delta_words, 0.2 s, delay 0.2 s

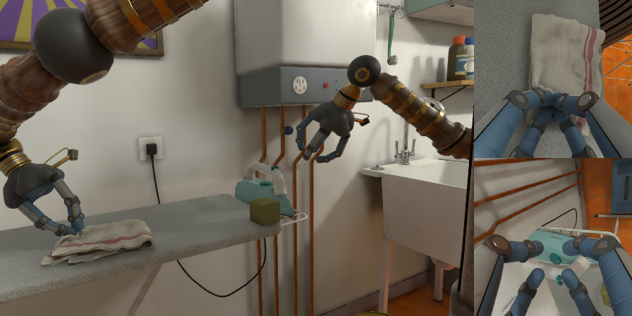R 232 134 938, -37 80 48, -55 23 -80, 45, tips 0 -32 179, 32 0 179, 0 32 178, -32 0 179. L -401 257 675, 61 80 -3, 78 -60 -20, 2, tips 0 10 179, 12 1 179, 0 -12 178, -10 1 178. Camera 1181, -1 15 99, 100 4 0

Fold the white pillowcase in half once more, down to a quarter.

R right 0 open 1t500501500i500500500m500500500r500500499 L down 1 near 1 tipaway 0 open 39t500520500i522499500m500478501r476499501
